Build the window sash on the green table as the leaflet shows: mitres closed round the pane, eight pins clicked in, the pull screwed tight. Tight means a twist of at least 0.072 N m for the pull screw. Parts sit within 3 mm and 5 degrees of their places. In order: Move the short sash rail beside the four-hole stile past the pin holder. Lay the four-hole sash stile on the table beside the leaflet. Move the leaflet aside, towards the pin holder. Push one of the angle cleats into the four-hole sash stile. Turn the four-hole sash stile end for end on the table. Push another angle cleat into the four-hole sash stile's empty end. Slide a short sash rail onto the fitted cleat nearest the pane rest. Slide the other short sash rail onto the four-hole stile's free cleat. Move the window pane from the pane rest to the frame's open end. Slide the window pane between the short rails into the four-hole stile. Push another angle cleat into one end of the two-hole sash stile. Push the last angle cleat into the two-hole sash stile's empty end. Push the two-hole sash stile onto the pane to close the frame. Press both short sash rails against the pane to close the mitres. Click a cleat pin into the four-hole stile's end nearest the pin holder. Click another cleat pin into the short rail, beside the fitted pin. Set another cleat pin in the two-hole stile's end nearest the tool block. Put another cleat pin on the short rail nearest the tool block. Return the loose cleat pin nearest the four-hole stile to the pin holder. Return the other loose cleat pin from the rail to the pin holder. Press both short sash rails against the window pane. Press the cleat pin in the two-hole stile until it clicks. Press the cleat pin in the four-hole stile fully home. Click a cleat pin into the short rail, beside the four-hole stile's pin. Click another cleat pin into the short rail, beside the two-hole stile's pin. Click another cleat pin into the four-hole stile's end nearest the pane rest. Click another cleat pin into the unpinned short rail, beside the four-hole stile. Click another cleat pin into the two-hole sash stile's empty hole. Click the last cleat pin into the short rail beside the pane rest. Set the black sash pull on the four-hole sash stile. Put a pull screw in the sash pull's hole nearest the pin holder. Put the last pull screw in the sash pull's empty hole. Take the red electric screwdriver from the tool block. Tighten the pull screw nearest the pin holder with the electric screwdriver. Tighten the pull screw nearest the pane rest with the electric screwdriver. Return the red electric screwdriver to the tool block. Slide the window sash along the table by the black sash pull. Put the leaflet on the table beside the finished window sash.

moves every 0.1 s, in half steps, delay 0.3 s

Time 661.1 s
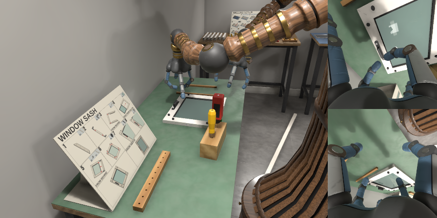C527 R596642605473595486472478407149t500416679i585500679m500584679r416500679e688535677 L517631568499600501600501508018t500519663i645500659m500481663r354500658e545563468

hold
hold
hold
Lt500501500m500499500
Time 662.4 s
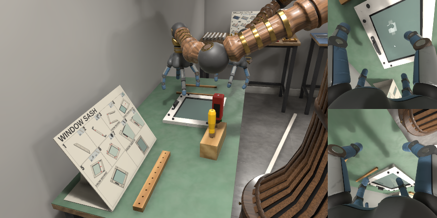C527 R596642605473595486472478407149t500416679i585500679m500584679r416500679e688535677 L518625564500600500600500508177t500598683i615500677m500402682r387500677e544561462

L507480484500504500500t500494500i497500500m500503500r504500500
L514462467500506500500t500488500i492500500m500509500r509500500
L521442451500510500500t500488500i488500500m500512500r513500500
L526428436500514498500t500491500i489500500m500511500r512500500e485474445
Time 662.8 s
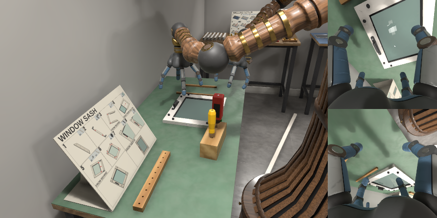C527 R596642605473595486472478407149t500416679i585500679m500584679r416500679e688535677 L518625564500600500600500508195t500610679i610500679m500391679r390500678e544561462

L529420426500516498500t500494500i489500500m500511500r512500500e469430428
L533420418500516498500t500496500i489500500m500511500r512500500e467408420
L536428410498516498500t500495500i489500500m500511500r512500500e476408411
L540444401498516496500t500494500i489500500m500511500r512500500e492432406
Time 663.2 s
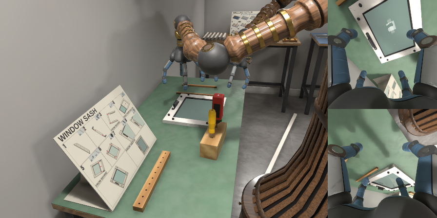C527 R596642605473595486472478407149t500416679i585500679m500584679r416500679e688535677 L523613554499600501600501501174t500596679i597500679m500403679r404500679e542558452

L543462395498518496500t500492500i489500500m500511500r512500500e510468401
L545476389498518496500t500492500i489500500m500511500r512500500e520480399
L545488387498516498500t500491500i488500500m500511500r512500500e523460392
L547496387498516496500t500491500i488500500m500512500r512500500e531462392
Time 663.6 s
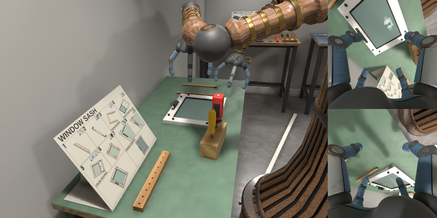C527 R596642605473595486472478407149t500416679i585500679m500584679r416500679e688535677 L530598535499600501599501488154t500590679i584500679m500417679r418500679e537540431

L547498387498516496500t500491500i488500500m500512500r512500500e543484395
L547500389498516496500t500491500i488500500m500512500r512500500e553498394
L543500395498514498500t500491500i488500500m500512500r512500500e558498402
L538500405498514498500t500489500i488500500m500512500r512500500e558498410
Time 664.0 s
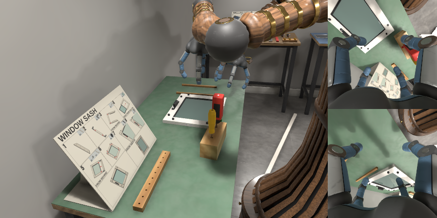C527 R596642605473595486472478407149t500416679i585500679m500584679r416500679e688535677 L540595511499600501597501475129t500578679i570500679m500430679r433500679e543534407

L531500426498510498500t500488500i488500500m500513500r512500500e548496433
L523500448498506498500t500488500i487500500m500513500r511500500e533492456
L510498473498504498500t500487500i489500500m500506500r505500500e517496479
Lt500487500i494500500m500506500r504500500
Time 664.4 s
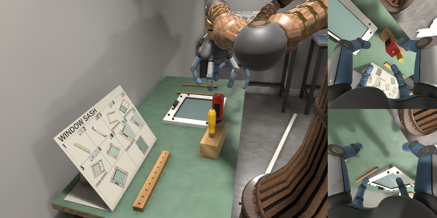C527 R596642605473595486472478407149t500416679i585500679m500584679r416500679e688535677 L550595489500600501593501464103t500566679i556500679m500444679r447500679e556534385

Lt500487500i497500500
Lt500497498i494500498m500508498r507500498
Lt500498500i499500500m500501500r501500500
Lt500498500
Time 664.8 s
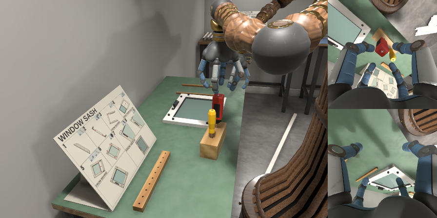C527 R596642605473595486472478407149t500416679i585500679m500584679r416500679e688535677 L552595482500600500592500460075t500550679i543500679m500455679r456500679e561533378

L502502498
L502520498m500499500
L504538500
L504552500502498502500
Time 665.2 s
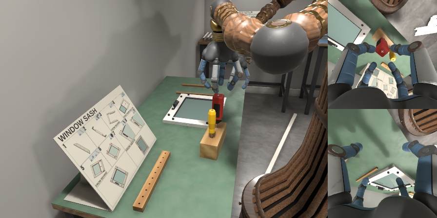C527 R596642605473595486472478407149t500416679i585500679m500584679r416500679e688535677 L552595482500600500592499461065t500544679i541500679m500459679r459500678e561533378

L502560498
L504564498500500500500e510532499
L504562498e506526504
L502552498
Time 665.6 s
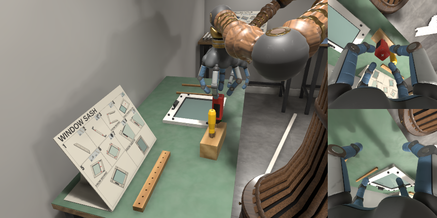C527 R596642605473595486472478407149t500416679i585500679m500584679r416500679e688535677 L552602482500600500592500461064t500542679i541500679m500458679r459500679e563538378

L502540498
L502522500
hold
hold
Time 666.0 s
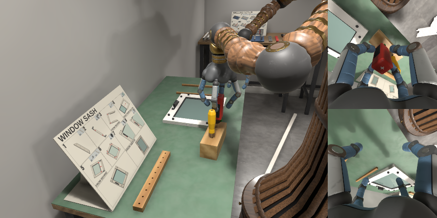C527 R596642605473595486472478407149t500416679i585500679m500584679r416500679e688535677 L552616482501600500592499461064t500542679i541500679m500458679r458500679e565544378

Lt500497500i497500500m500503500r502500500
Lt500495500i495500500m500505500r505500500
Lt500495500i494500500m500505500
Lt500495500i494500500m500505500r505500500
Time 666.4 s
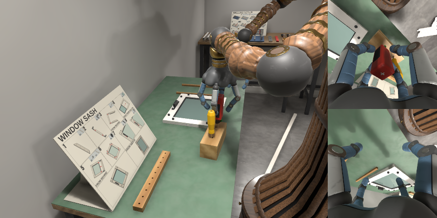C527 R596642605473595486472478407149t500416679i585500679m500584679r416500679e688535677 L553619482500600500592500461064t500542679i541500679m500458679r459500679e566546379

Lt500495500i494500500m500505500r505500500
Lt500495500i494500500m500505500r505500500
Lt500495500i494500500m500505500r505500500
Lt500495500i494500500m500505500r505500500
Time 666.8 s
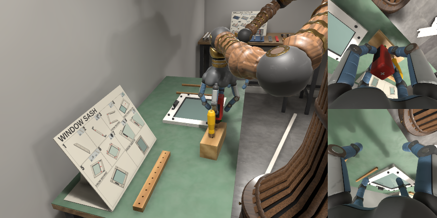C527 R596642605473595486472478407149t500416679i585500679m500584679r416500679e688535677 L552619482500600500592500461052t500535679i535500679m500464679r464500679e566546378

Lt500495500i499500499m500505500r505500500
Lt500495500m500506500r505500500
Lt500499499i496500498m500502499r502500499
Lt500489494i480500491m500518491r516500492
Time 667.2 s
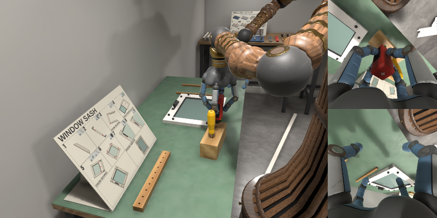C527 R596642605473595486472478407149t500416679i585500679m500584679r416500679e688535677 L553619482500600500592500461040t500529679i529500680m500470679r470500679e566546379

L502500498t500478488i466500482m500532481r530500482
Lm500531482
Lt500479489m501530482
Lt500479488i469500482m501531481r530500482
L502496498i468500481m501532480r531500481
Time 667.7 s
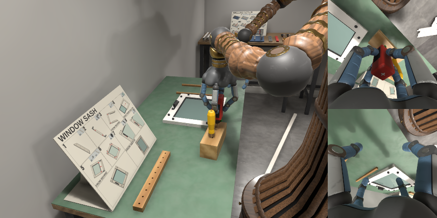C527 R596642605473595486472478407149t500416679i585500679m500584679r416500679e688535677 L552619482500600500592500461036t500527679i527500678m500472679r472500678e566546378

L502482498t500478487i467500481m501533480r532500481
L500464498500500502500t500476486i465501479m501535478r534500479
L502444498t500475485i463501477m501537476r536500477
L504428500t500472483i460501473m501540472r539500473
L500418500e478454507
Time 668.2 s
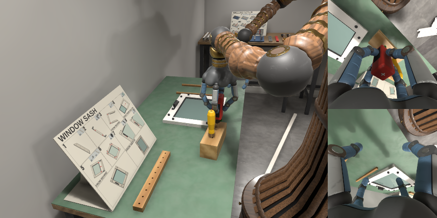C527 R596642605473595486472478407149t500416679i585500679m500584679r416500679e688535677 L553618482500600500592500461035t500527678i527500678m499472679r472500678e566546378

L497420508e473452514
L477448542r539500474e453470545
L453480577e435490578
L440500596e432500594
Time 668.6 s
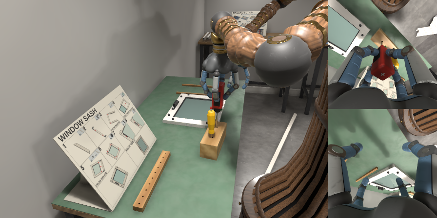C527 R596642605473595486472478407149t500416679i585500679m500584679r416500679e688535677 L552603482500600500592501461035t500527678i527500678m500472678r472500678e563538378

L438506598e438500602
L440506598e446500600
L442506598e452496599
L442506596
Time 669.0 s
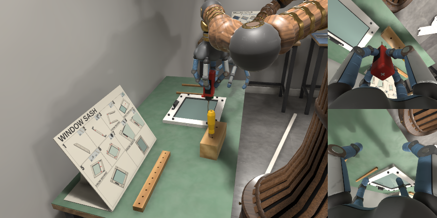C527 R596642605473595486472478407149t500416679i585500679m500584679r416500679e688535677 L543597496500600500592500461035t500527678i527500678m500472678r473500678e551534393

L438506596
L438506596
L438508596e476494600
L438508596e480490603
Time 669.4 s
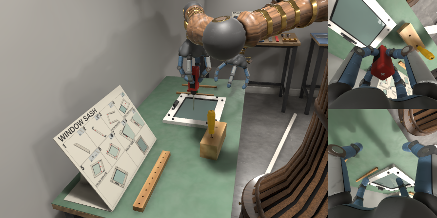C527 R596642605473595486472478407149t500416679i585500679m500584679r416500679e688535677 L530599519501600499592499461035t500527678i527500678m500472678r473500678e540534415

L440506596e487492605
L444504590e492494603
L449506579e498494592
L465516552e502502564
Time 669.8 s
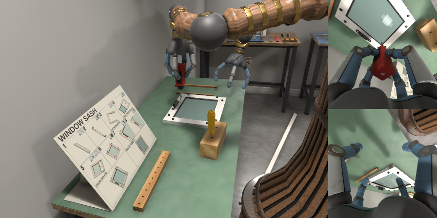C527 R595642605473595486472478407149t500416679i585500679m500584679r416500679e688535677 L515601541501600499592499461035t500527678i527500678m500472678r473500678e534533438

L482524525e504510534
L492516506
hold
L500496496
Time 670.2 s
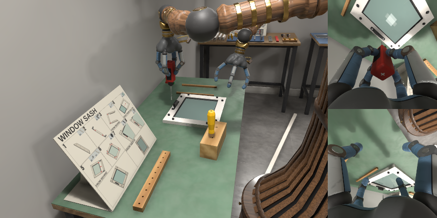C527 R596642605473595486472478407149t500416679i585500679m500584679r416500679e688535677 L505604559501600499592499461035t500527678i527500678m500472678r473500678e533532458

hold
hold
hold
hold
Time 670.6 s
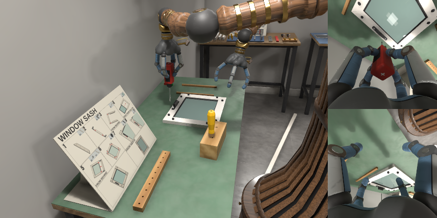C527 R596642605473595486472478407149t500416679i585500679m500584679r416500679e688535677 L503606560500600500592500461035t500527678i527500678m500472678r473500678e534533459

hold
L509504487500500498500
L517510479498500496500
L517514481
L511514485
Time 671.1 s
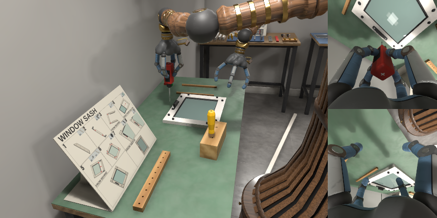C527 R596642605473595486472478407149t500416679i585500679m500584679r416500679e688535677 L503606560500600500592500461035t500527678i527500678m500472678r473500678e534533459

L507514492500500498500t500472482i460500474m502540472
L504512496
hold
L502498498
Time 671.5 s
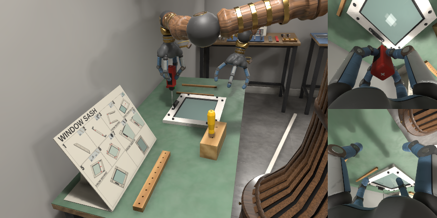C527 R596642605473595486472478407149t500416679i585500679m500584679r416500679e688535677 L506610556501600499592498461035t500527678i527500678m500472678r473500678e534536456

hold
hold
hold
hold
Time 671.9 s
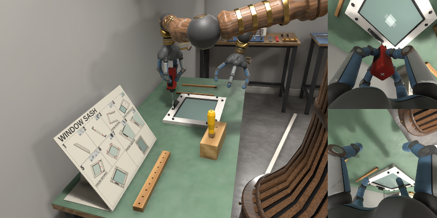C527 R596642605473595486472478407149t500416679i585500679m500584679r416500679e688535677 L506612556502600499592497461035t500527678i527500678m500472678r473500678e534537456

hold
L502500498
L502506498
L502506496
L502504496
L502506498
L502508498
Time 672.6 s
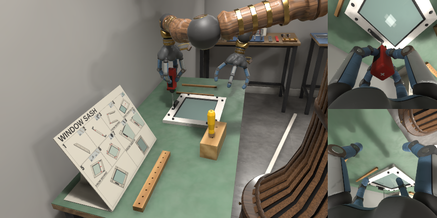C527 R596642605473595486472478407149t500416679i585500679m500584679r416500679e688535677 L506613556502600499592497461035t500527678i527500678m500472678r473500678e535537457

L502510496
L502512496
hold
hold
